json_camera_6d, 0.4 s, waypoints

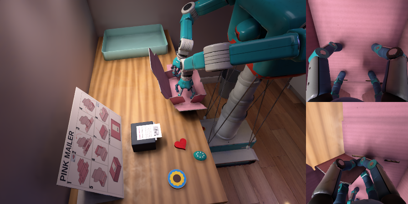R 146 -179 1157, -19 66 73, 76 57 -32, 1, tips 0 -6 122, 6 0 123, 0 8 122, -7 0 123. L 190 -49 1072, 5 67 74, 62 -60 50, 80, tips 0 47 123, 47 0 123, 0 -47 123, -46 0 123. Base. Camera 795, -6 -66 -75
{"right": {"position": [0.146, -0.179, 1.157], "rotation": [0.623, -0.491, 0.609, 0.760, 0.566, -0.320], "gripper": 0.001, "thumb": [0.000, -0.006, 0.122], "index": [0.006, 0.000, 0.123], "middle": [0.000, 0.008, 0.122], "ring": [-0.007, 0.000, 0.123]}, "left": {"position": [0.190, -0.049, 1.072], "rotation": [-0.781, -0.436, 0.447, 0.622, -0.604, 0.498], "gripper": 0.080, "thumb": [0.000, 0.047, 0.123], "index": [0.047, 0.000, 0.123], "middle": [0.000, -0.047, 0.123], "ring": [-0.046, 0.000, 0.123]}, "base": [0.000, 0.000, 0.000]}

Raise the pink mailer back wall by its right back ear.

{"right": {"position": [0.149, -0.169, 1.172], "rotation": [0.616, -0.496, 0.613, 0.764, 0.565, -0.311], "gripper": 0.000, "thumb": [0.000, 0.023, 0.096], "index": [-0.032, 0.000, 0.078], "middle": [0.000, -0.030, 0.081], "ring": [0.033, 0.000, 0.079]}, "left": {"position": [0.188, -0.054, 1.064], "rotation": [-0.783, -0.430, 0.450, 0.619, -0.607, 0.497], "gripper": 0.080, "thumb": [0.000, 0.047, 0.123], "index": [0.048, 0.000, 0.123], "middle": [0.000, -0.047, 0.123], "ring": [-0.046, 0.000, 0.123]}, "base": [0.000, 0.000, 0.000]}
